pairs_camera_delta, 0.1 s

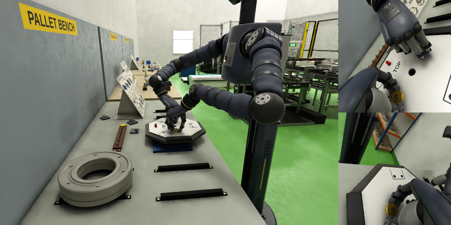R 19 34 1091, 0 94 33, 80 20 -57, 23, tips 14 27 124, 24 64 125, 6 65 125, -10 40 61, -21 40 55. L 34 79 959, 1 95 31, 90 13 -42, 23, tips 16 -27 124, 23 -66 125, 7 -65 124, -10 -41 57, -21 -40 52. Base. Camera 463, 0 -95 -32

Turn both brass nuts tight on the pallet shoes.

R: position x=+0 y=+0 z=+0 rotation rx=-0.2 ry=+21.0 rz=+7.3 grip=-15 thumb thumb_x=+3 thumb_y=+14 thumb_z=-4 index index_x=-1 index_y=-6 index_z=-2 middle middle_x=+0 middle_y=-6 middle_z=-3 ring ring_x=+0 ring_y=+0 ring_z=-3 little little_x=+0 little_y=+0 little_z=-2 | L: position x=-1 y=-1 z=+1 rotation rx=+0.6 ry=+21.8 rz=+7.2 grip=-15 thumb thumb_x=+0 thumb_y=-15 thumb_z=-4 index index_x=-1 index_y=+5 index_z=-2 middle middle_x=-1 middle_y=+5 middle_z=-2 ring ring_x=-1 ring_y=-1 ring_z=-1 little little_x=+0 little_y=+0 little_z=+0 | base forward=+0 left=+0 turn_left=+0.0
